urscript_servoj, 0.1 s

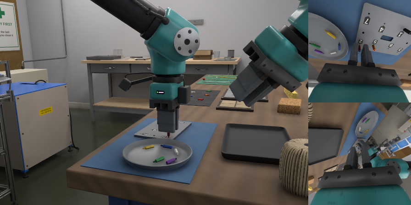R joints 0 45 72 24 73 -63, 693 -192 138, -13 67 -73, -79 38 49, 14. L joints -23 61 73 -22 57 142, 732 -8 36, 0 0 -100, 96 27 0, 12. Camera 249 -349 224, 77 60 -22, 62 -79 -2
servoj([-0.0039, 0.7826, 1.2519, 0.4117, 1.2669, -1.0940]) # right
rq_move(218) # right
servoj([-0.3973, 1.0608, 1.2656, -0.3911, 0.9937, 2.4839]) # left
rq_move(222) # left

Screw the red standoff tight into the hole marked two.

servoj([-0.3971, 1.0605, 1.2679, -0.3927, 0.9902, 2.0342]) # left
rq_move(229) # left
